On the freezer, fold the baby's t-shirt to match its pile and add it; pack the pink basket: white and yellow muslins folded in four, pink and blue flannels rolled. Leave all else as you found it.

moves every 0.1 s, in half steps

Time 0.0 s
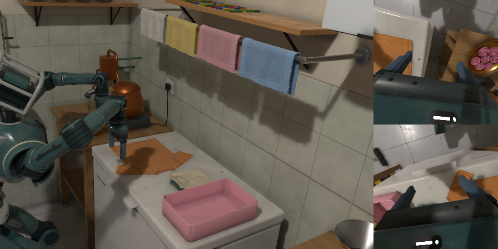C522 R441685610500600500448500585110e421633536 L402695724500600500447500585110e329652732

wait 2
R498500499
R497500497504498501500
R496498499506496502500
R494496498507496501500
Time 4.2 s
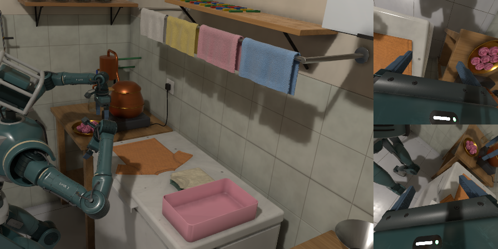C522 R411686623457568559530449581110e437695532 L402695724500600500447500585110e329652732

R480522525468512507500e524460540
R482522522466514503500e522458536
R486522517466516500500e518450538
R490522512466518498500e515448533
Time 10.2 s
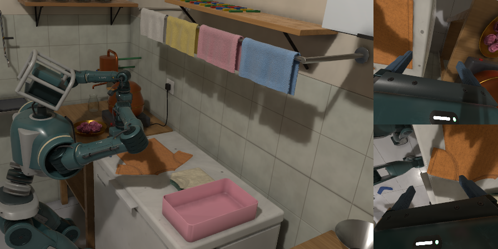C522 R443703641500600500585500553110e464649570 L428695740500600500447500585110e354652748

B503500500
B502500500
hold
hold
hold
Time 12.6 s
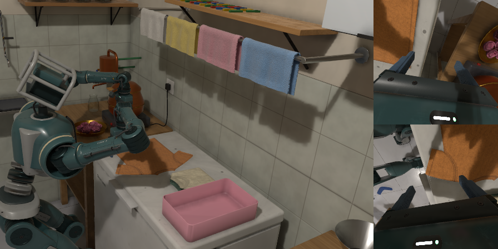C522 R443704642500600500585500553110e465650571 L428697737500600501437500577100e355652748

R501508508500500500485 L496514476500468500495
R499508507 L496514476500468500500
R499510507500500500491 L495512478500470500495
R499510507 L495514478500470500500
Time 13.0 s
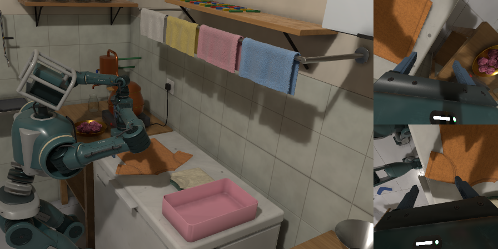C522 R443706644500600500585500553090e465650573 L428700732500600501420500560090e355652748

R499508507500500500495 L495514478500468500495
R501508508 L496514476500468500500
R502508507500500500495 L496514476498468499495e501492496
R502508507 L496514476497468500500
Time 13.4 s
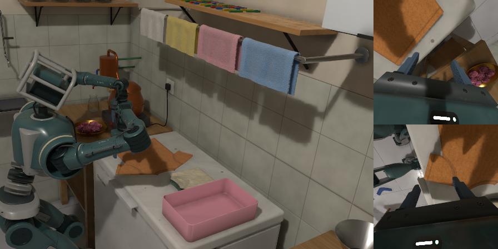C522 R444708646500600500585500553080e466651574 L427703727500600500408500538080e355651748

R499508507500500500495 L495512478500470500495
R499510507 L495514478500470500500
R499510507500500500495 L496514476500470500495
R501508508 L496514476499468502500
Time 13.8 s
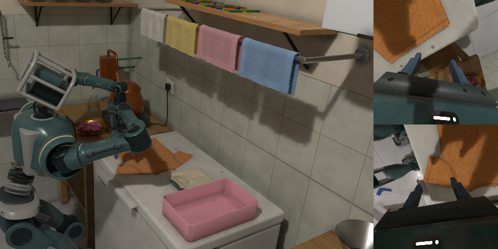C522 R443710647500600500585500553070e466652576 L426706722500600500401500516070e355650748

R501508508502500501495 L495514478500468500495
R499510507 L495514478500468500500
R501510506500500500495 L496512476500470500495
R501508506 L496514476500470500500e505490494
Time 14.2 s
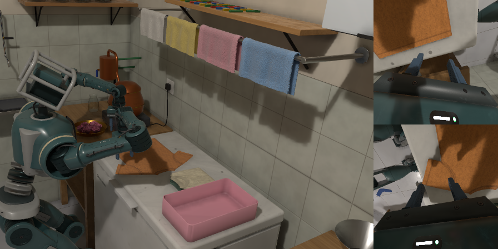C522 R444712649500600500585500553060e467652578 L425709717500600500400500492060e356650747

R499508507500500500495 L495514478500468500495e505488494
R499508507 L495514478500468500500
R501508508500500500495 L496514476500468500495
R501508508 L496514476500470500500
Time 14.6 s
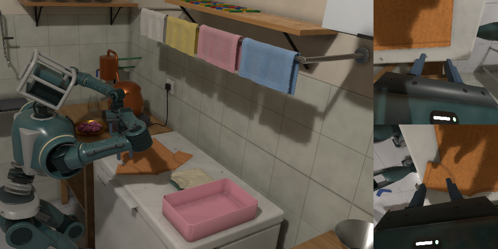C522 R444713651500600500585500553050e467653580 L424712712500600501405500468050e358648746

R501510508500500500495 L495514478500470500495
R499510507 L495514478500470500500
R501508506 L495512478498470499500
R500504503 L497506487500482500500
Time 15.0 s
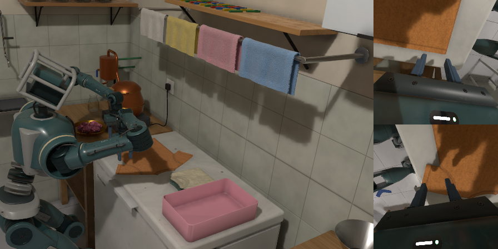C522 R444715652500600500585501553045e467654582 L423715707500600500415500448045e359647745

L499502494499494502500
R500500500
hold
R500502500500500500496 L500502500500500500496
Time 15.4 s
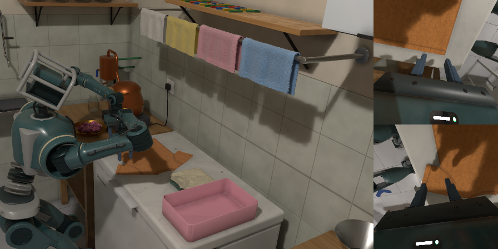C522 R444715652500600500585500553045e468654582 L423715707499600500415499447045e360647744

R497512495 L498512496
R492522491501500498496 L498522490501502498495
R492526488 L495528488e507502498
R492526488500500500496 L495528488500500500497e507502498
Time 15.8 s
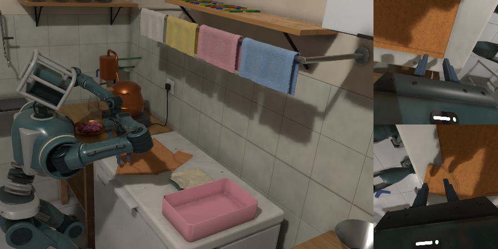C522 R442720650500600500585500553034e468655581 L422720705500600500415500448034e361647744

R492526488 L497526487e508504499
R490526490 L497526487
R495516493
L498504499
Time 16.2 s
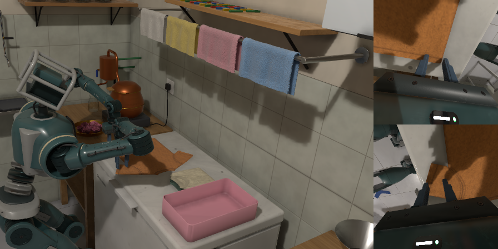C522 R441724648500600500585500553034e469657580 L422724703500600500415500447034e363649744

L500500500
hold
L500502500
R500506500 L505510504
R500514500 L508516506498500499500
R500514500 L505514504
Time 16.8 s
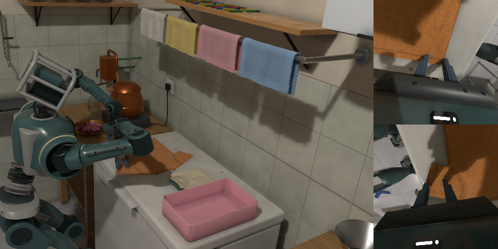C522 R441726648500600500585500553034e469658580 L423726703500600500415500447034e363650744

R499508502 L502508501
R500506500 L500506500
R502506501
R502506501
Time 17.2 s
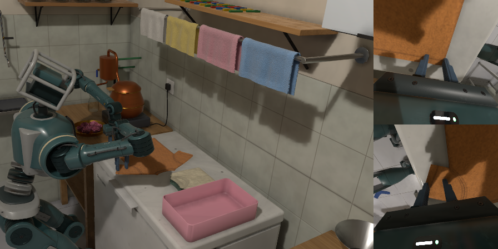C522 R441727648500600500585500553034e469659581 L423727704501600500415501447034e363650745

R500506500
L500506500
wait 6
R502506501500500500494 L502506501499500502494
R503506503
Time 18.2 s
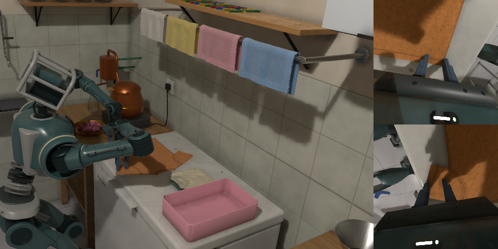C522 R441727648500600500585500553028e469659581 L423727704501600500415501447030e363650745

R506506502500500500491 L503506503500500500490
L503506503
R504504501500500500496 L503506503499500502494
R506506502 L505506504
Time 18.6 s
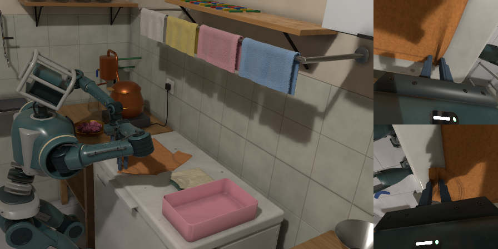C522 R441727649500600500585500553019e469659581 L424727704501600500415501447018e364650745

R506506502500500500495 L503506503499500502495
R506506502 L505506504
R506506502500500500496 L503506503502500501496
R506506502 L505506504
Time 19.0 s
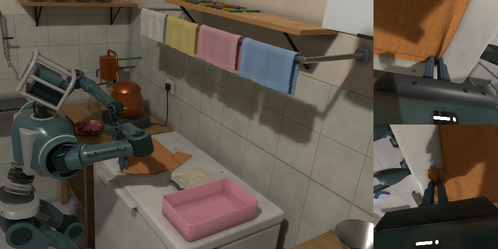C522 R442727649500600501585500553010e469659581 L424727705501600500415501447009e364651744

R506506502498500499497 L503506503499500502497
R505506504 L503506503
R505506504500500500495 L505508504
R506506502 L505506504
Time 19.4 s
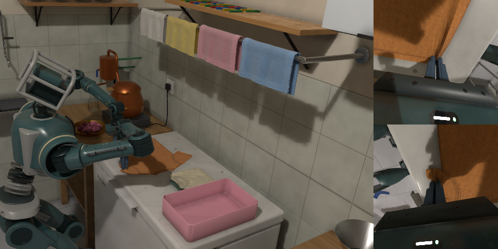C522 R443727650500600500585500553003e469659581 L425727705500600500415500447005e365651744

L503506503
L503506503500500500500
hold
hold
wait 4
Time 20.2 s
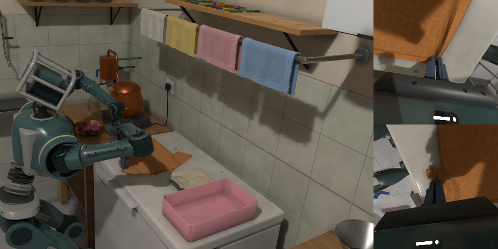C522 R443727650500600500585500553003e469660581 L426727705501600500415500447005e365651744

R504492501497500503500 L500502503498500506500
R507478504494500508500 L502496501494500511500
R509468508494500511500 L503492503491500514500
R512466510494500511500 L505488504491500514500
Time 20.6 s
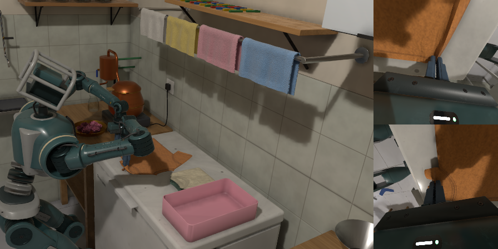C522 R445722651494600497585507553003e469659582 L426726706493600495415491447005e366652744

R520468511492500509500 L507486504491500514500
R524470515492500509500 L509488505491500514500
R527472517495500509500 L511490506493500512500
R530476520495500509500 L511490506493500512500
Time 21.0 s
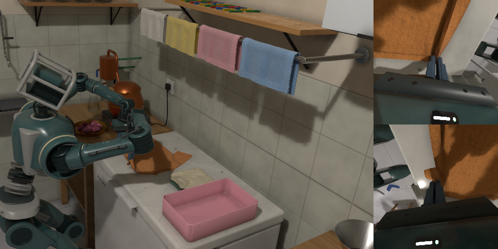C522 R451716655487599492584515552003e469658585 L428723707483598489417480448005e370654743

R535480521494500511500 L512490507494500513500
R538484523494500511500 L514492509493500515500
R539488525492500509500 L515494507491500514500
R539492525492500509500 L514496509493500512500
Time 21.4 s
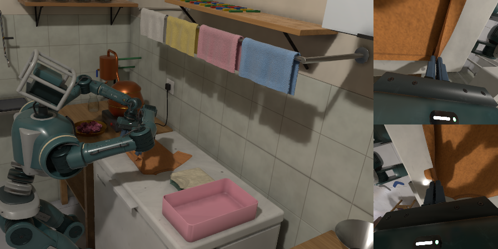C522 R459712660479597487583524551003e469659591 L431721709473595483420468450005e375656741

R541496526495500509500 L514498509493500512500
R541500526495500509500 L514500509491500514500
R539504525492500509500 L514500509493500512500
R536508525492500509500 L514502509493500512500
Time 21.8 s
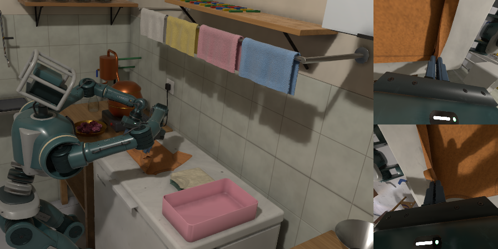C522 R468712665472594482580533550003e468661601 L434721711464591477423458452005e381659738

R535514524495500509500 L512504507493500512500
R533518520495500509500 L511508506491502514500
R530522517494500511500 L511508506493502515500
R526524516492500509500 L509508505494500513500
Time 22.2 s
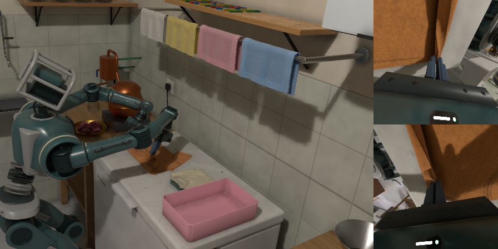C522 R475717670465591478578541548003e465666611 L437722712455585472428447456005e387664734

R520526514494500508500 L507510504493500512500
R517530511495500509500 L505512504493500512500
R512532507495500509500 L503514503493500512500
R505530504494500508500 L503512503493500512500
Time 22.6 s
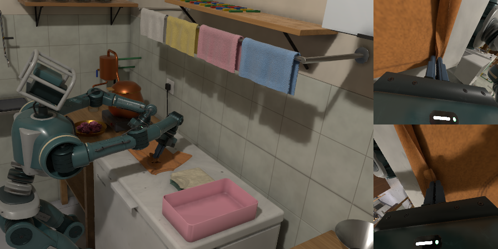C522 R478723672459588475575548546003e461673621 L438725713447578467433438459005e392669730

R502518501496500505500
hold
L500504500500500500500
R500500500499500502500
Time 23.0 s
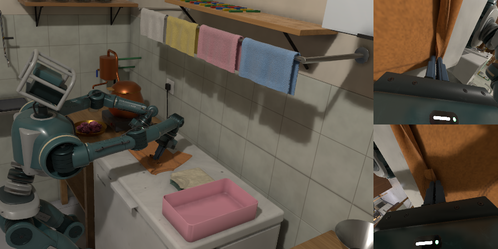C522 R479724672458587474574550545003e460675624 L438725713445577466435436460004e394671729

hold
R500502500
hold
R500500500500500500510 L500502500500500500504
R502498501501500498505 L500500500501500498500
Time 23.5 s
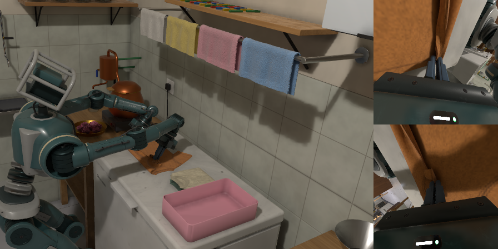C522 R478725672458587473574550545007e460675624 L438725713445576466435435460007e394671729

R502498501501500498504 L502500501503500497505
R502496501501500498500 L502498501
R502496501503500497507 L503500500503500497507
R502496501 L503498500
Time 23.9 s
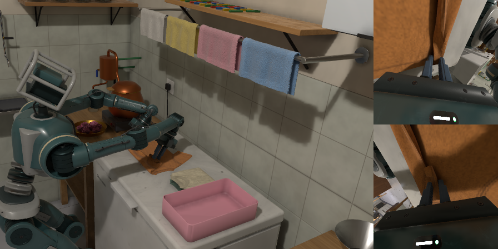C522 R479724672459588475575548546018e461674623 L438724713446578467434437459018e393670729

R503498503503500497500 L503500503504500495500
R509500508505498491500 L509500508505500491500
R517500511509500486500 L515500510507500485500
R521500512510500485500 L520500511508500484500
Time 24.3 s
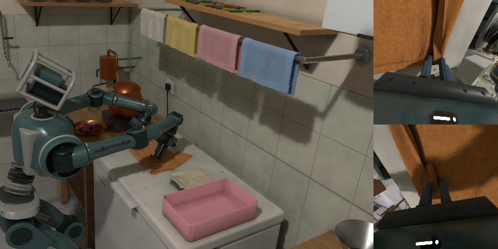C522 R481724673465591478577542548018e461672621 L440724714452582470430443457018e392669730

R521500512510500485500 L521500512510500485500
R523502513510500485500 L521502512510500485500e493480499
R523502513510500485500 L520502511510500485500
R521502512510500485500 L520500511510500485500
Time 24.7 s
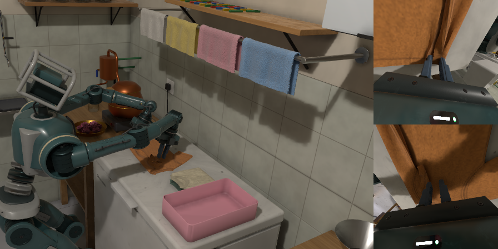C522 R486724676476596485581529551018e462671619 L444724717461589477424455453018e391665730

R520498514510500485505 L520498514510500482505
R517480511510500485500 L523480513511500480500
R514462509510500485510e502466481 L524462515512498479510
R515452507511500483500 L526452516513500477500
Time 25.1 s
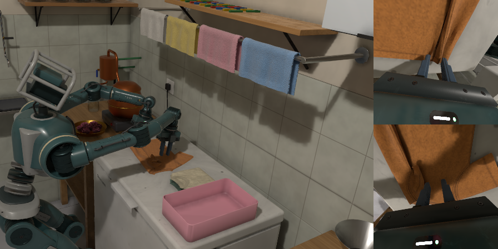C522 R489720679487599492584515552029e463666616 L449720720475595484419470450029e388660731

R512452507510500485505 L526450516513500477505
R512452507510500485500 L526452516515500479500
R512454507509500486500 L524454515514500480500
R508470506505500491500 L516472508507500488500
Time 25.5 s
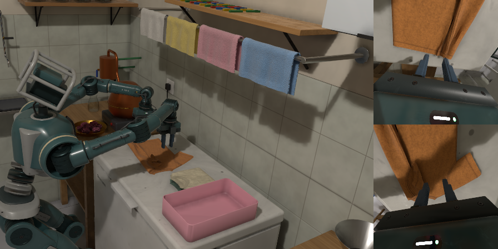C522 R492709680498600499585502553034e463659612 L455709723491599495415489448034e385653731

L506490502
hold
hold
R508508506506514499500 L507508504500490497500
